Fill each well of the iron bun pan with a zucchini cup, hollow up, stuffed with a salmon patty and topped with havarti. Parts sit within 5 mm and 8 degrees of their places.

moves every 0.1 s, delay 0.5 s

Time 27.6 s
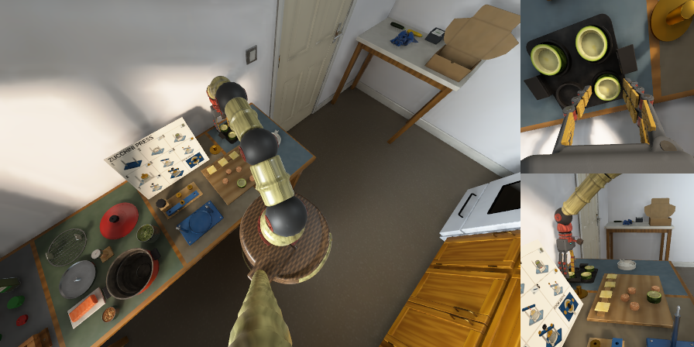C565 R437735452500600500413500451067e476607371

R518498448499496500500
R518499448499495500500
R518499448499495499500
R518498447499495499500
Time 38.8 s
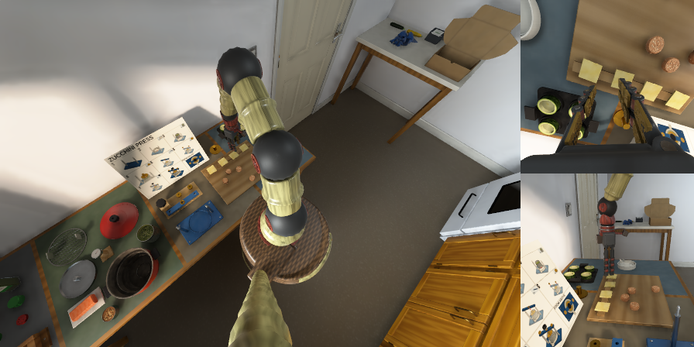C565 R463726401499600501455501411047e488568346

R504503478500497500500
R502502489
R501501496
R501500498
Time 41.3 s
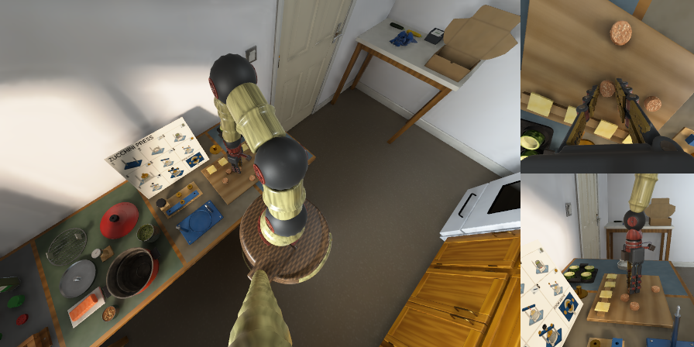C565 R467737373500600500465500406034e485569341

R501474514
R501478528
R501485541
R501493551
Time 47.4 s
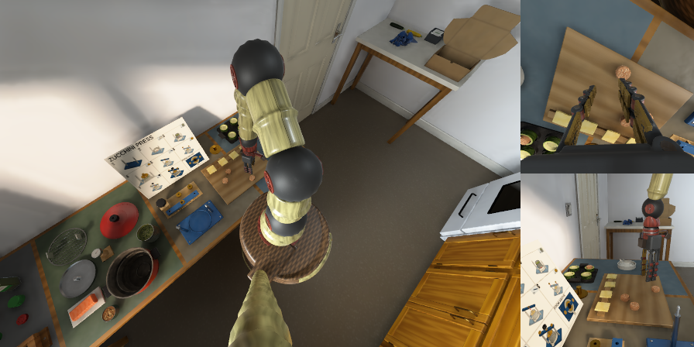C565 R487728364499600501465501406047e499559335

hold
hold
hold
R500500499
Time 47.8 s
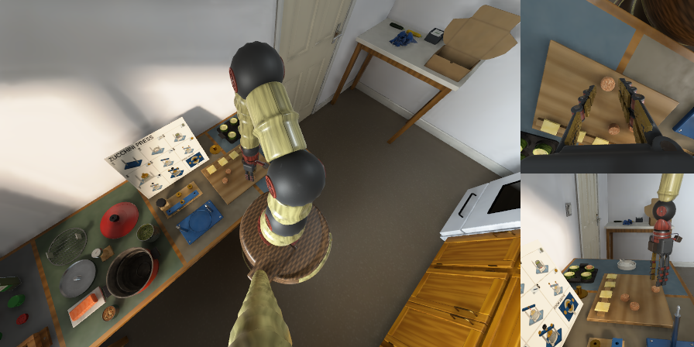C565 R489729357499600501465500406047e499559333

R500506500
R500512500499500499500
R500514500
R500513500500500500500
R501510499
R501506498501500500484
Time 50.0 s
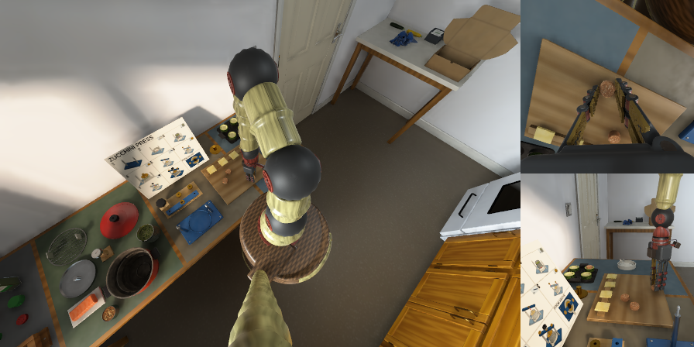C565 R488732358500600500465500406033e497561335

R478499549
R479498549
R479497549
R478498548
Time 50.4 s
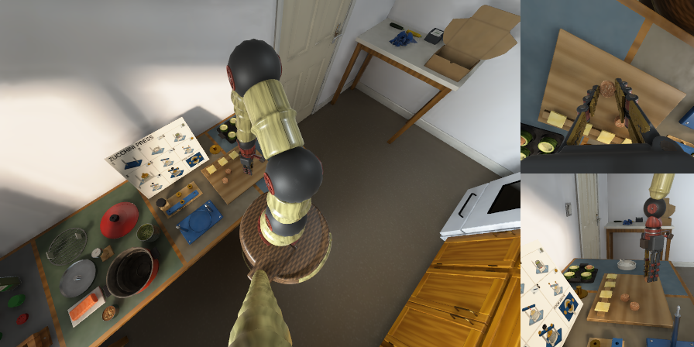C565 R482726372500600500465500406033e496559337

R478498548
R478499549
R478499549
R478500548
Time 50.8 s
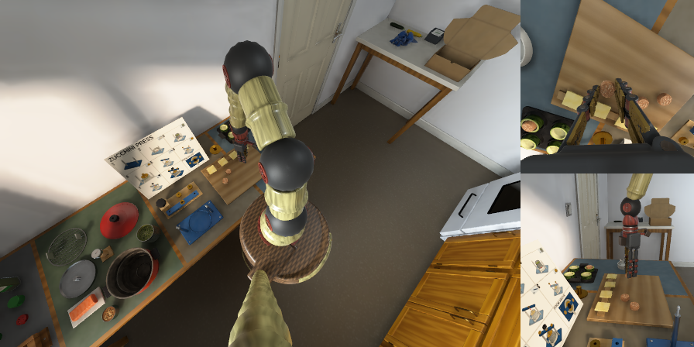C565 R474726390501600499465499406033e492566345

R478501547
R479502546
R481503539
R485503531
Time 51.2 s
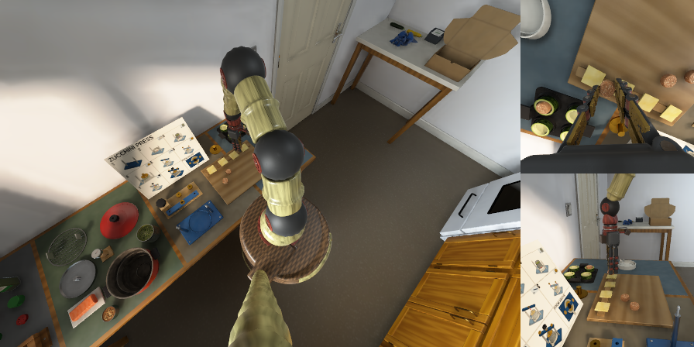C565 R465726410501600499465499406033e488574354

R491502518
R496500508
hold
hold
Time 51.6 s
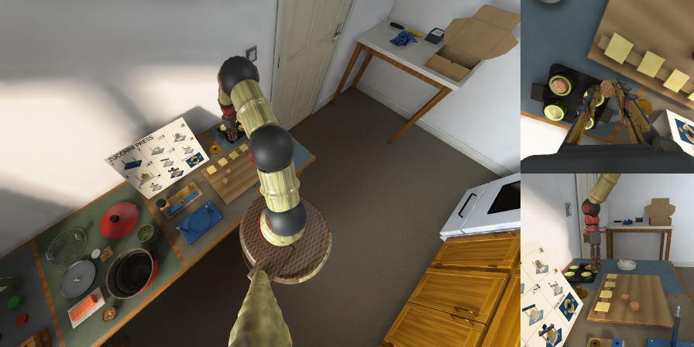C565 R456728430501600499465499406033e484585362

hold
hold
hold
R500498499
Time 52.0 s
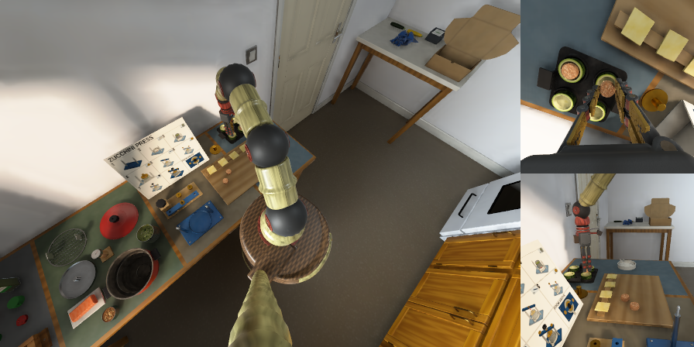C565 R452729437501600499465500406033e483589364

hold
hold
R500499499
R501503499
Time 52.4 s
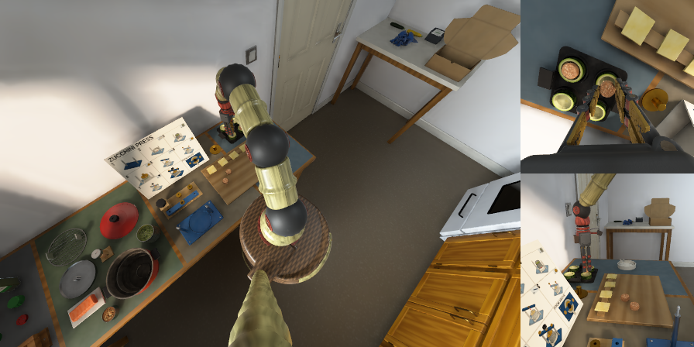C565 R452729437500600500465500406033e483589365

R501507499
R501510499500500501500
R500509499
R500506498
R500503498501500500514
hold
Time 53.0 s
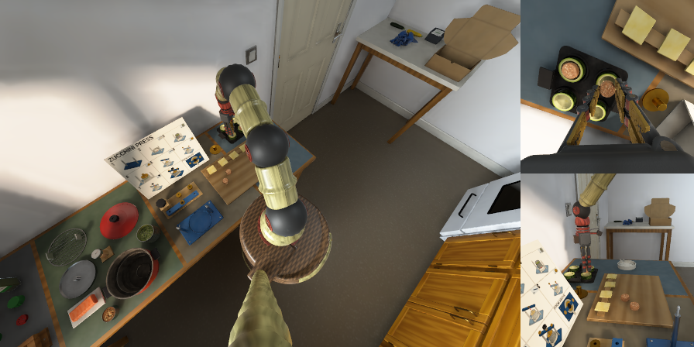C565 R452731437500600500465500406033e483591365

hold
hold
hold
hold
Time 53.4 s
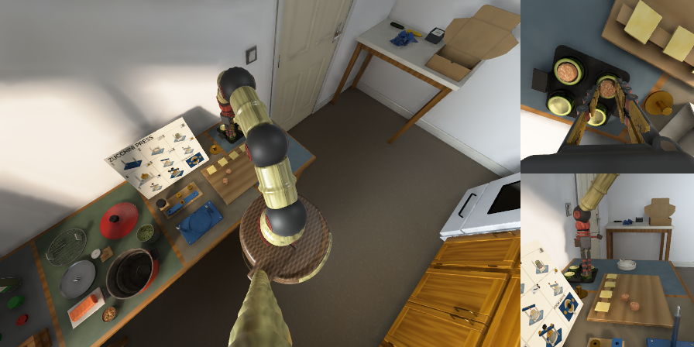C565 R452734437500600499465499406033e483593366

hold
hold
R500496498
R500491498
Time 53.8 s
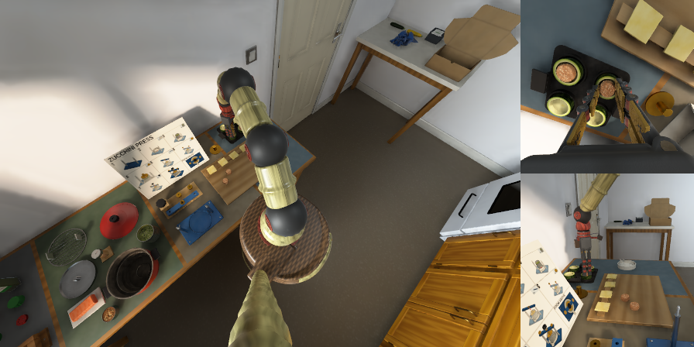C565 R452735437500600500465500406036e483593366

R500485495
R500479487500499500500
R500478476
R500483463500498500500
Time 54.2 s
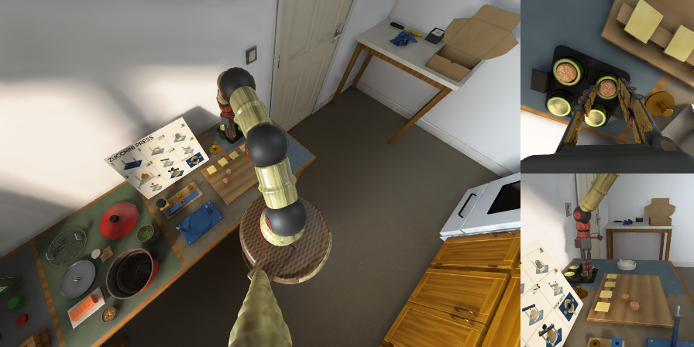C565 R452735437500600500465500406047e483593366

R500491452
R500496445500498500500
R499497444499498500500
R499498443499498499500
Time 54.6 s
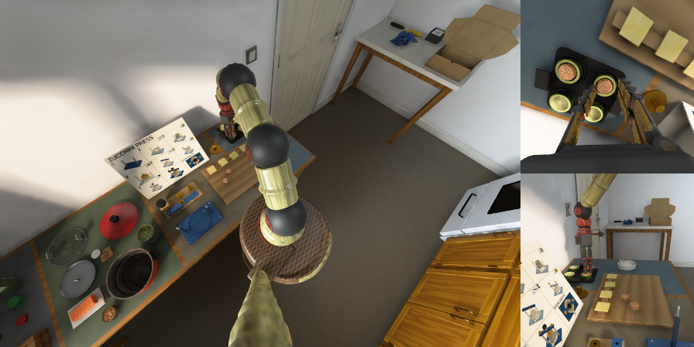C565 R452728432499600500465500406047e484586362

R500499444
R500500443499498500500
R500501443
R500503444499498500500
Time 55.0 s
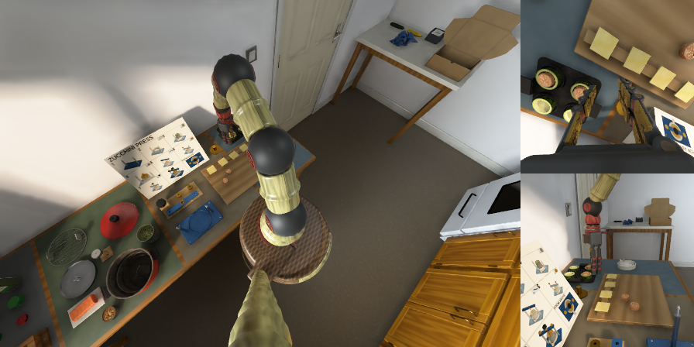C565 R452726412499600501468500405047e483575352

R499504446
R499504453500498500500
R500504463
R501503477499499500500
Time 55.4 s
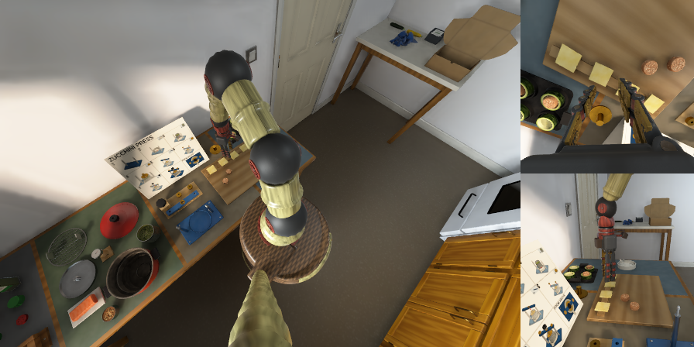C565 R452726389500600500470500404047e482567342

R501502488
hold
hold
hold
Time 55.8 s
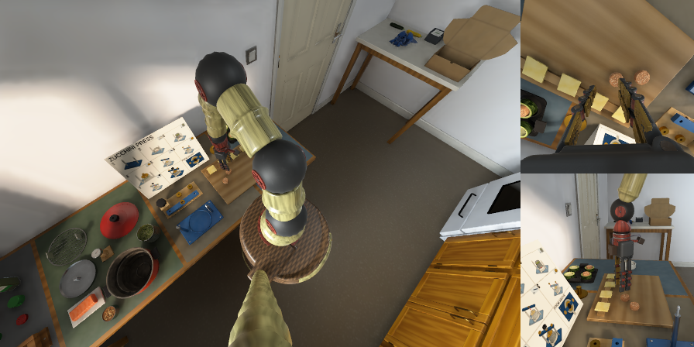C565 R452729369500600501473501404047e479564334

hold
hold
R501500500
R501506501
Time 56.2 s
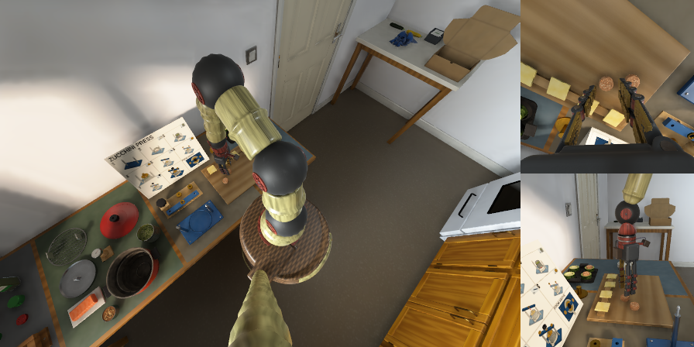C565 R452729367500600500473500404047e478564333

R502512501
R502515501
R501513500
R501510499
R501506499500500501484
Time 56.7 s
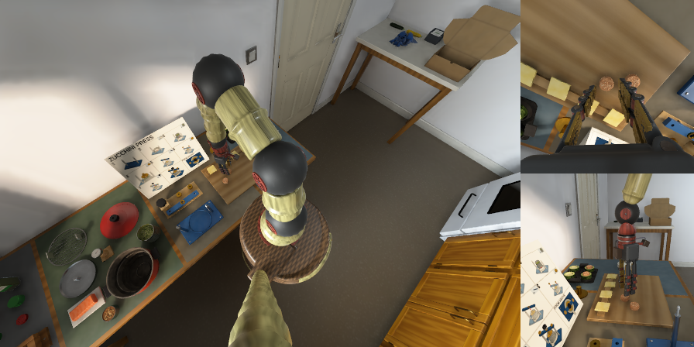C565 R452730368500600500473500404047e478565334

hold
hold
hold
hold
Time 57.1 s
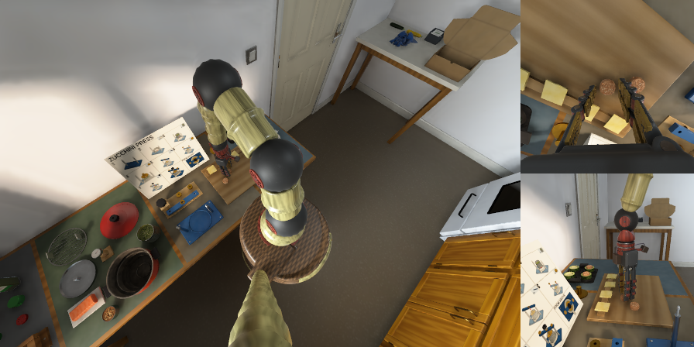C565 R452736368500600500473500404047e476570336

hold
R501497499
R501492499
R501485501
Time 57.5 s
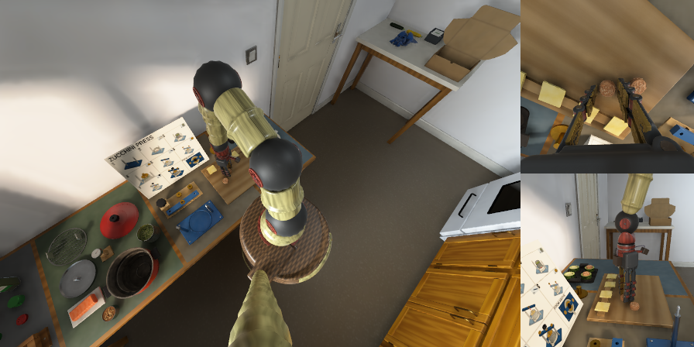C565 R452737368499600500473499404035e476570337

R500478506
R498475514
R496478526
R493484539
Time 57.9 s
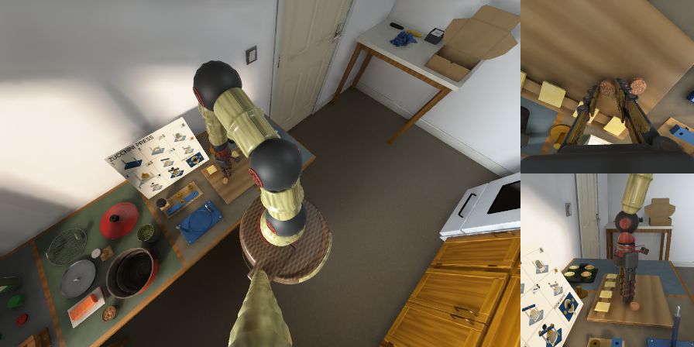C565 R452736368500600500473499404033e477570336

R492493547
R491497552
R492499553
R492498553
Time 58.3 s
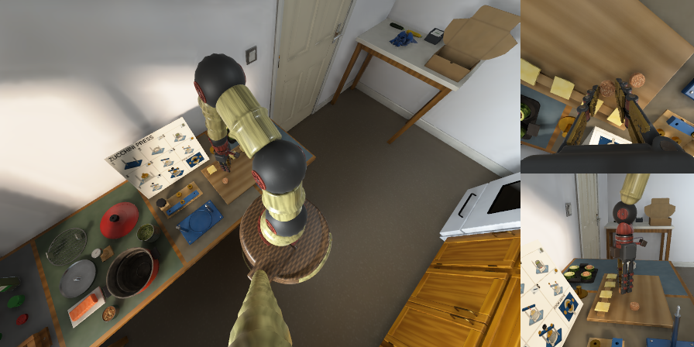C565 R451727376499600500473500404033e479565336

R492498551
R491497551
R491498552
R491498553
